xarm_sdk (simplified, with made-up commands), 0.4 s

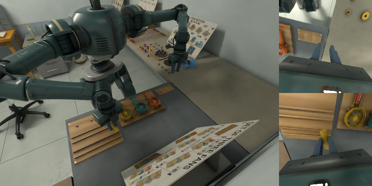R 402 -231 76, 1 1 -100, -6 100 1, 19. L 356 285 107, 0 0 -100, 26 97 -1, 29. Base. Camera 730 -356 592, -54 48 -69, 67 74 -2
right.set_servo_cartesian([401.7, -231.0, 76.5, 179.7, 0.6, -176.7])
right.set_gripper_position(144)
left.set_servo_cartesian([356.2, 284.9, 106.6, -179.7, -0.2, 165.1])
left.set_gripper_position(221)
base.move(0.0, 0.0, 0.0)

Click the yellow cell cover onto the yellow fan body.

right.set_servo_cartesian([334.6, -152.6, 86.1, 179.3, -0.1, -188.7])
right.set_gripper_position(0)
left.set_servo_cartesian([356.1, 284.8, 106.8, -179.7, -0.2, 165.1])
base.move(-0.1, 0.0, 0.0)
